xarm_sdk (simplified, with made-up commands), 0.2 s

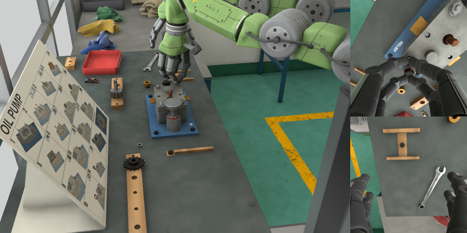R 444 -432 111, 0 0 -100, 100 1 0, 126, tips 18 -74 147, 18 74 146, -18 74 147, -18 -75 147. L 472 -176 96, 6 -8 -99, 77 64 0, 0, tips 18 6 146, 18 -7 146, -18 -6 146, -18 5 146. Base. Camera 584 834 606, -10 -84 -54, -99 12 -2
right.set_servo_cartesian([444.4, -432.4, 110.9, -179.8, 0.0, 90.5])
right.set_gripper_position(850)
right.move_thumb(18.4, -74.1, 146.8)
right.move_index(18.4, 73.9, 146.5)
right.move_middle(-18.4, 73.6, 146.6)
right.move_ring(-18.4, -74.5, 146.8)
left.set_servo_cartesian([471.7, -176.2, 96.2, -179.9, 5.9, 129.7])
left.set_gripper_position(0)
left.move_thumb(18.1, 6.2, 145.8)
left.move_index(18.4, -7.3, 146.4)
left.move_middle(-18.4, -5.8, 145.9)
left.move_ring(-18.4, 4.6, 146.0)
base.move(0.0, 0.0, 0.0)

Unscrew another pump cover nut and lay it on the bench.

right.move_thumb(18.4, -74.3, 146.0)
right.move_index(18.4, 73.5, 146.7)
right.move_middle(-18.4, 74.5, 146.9)
right.move_ring(-18.4, -74.4, 146.9)
left.set_servo_cartesian([472.1, -175.4, 94.3, -179.9, 5.7, 132.6])
left.move_thumb(18.1, -9.8, 137.8)
left.move_index(18.4, 16.8, 132.4)
left.move_middle(-18.4, 17.2, 132.9)
left.move_ring(-18.4, -19.4, 132.0)
base.move(0.1, 0.1, 0.0)
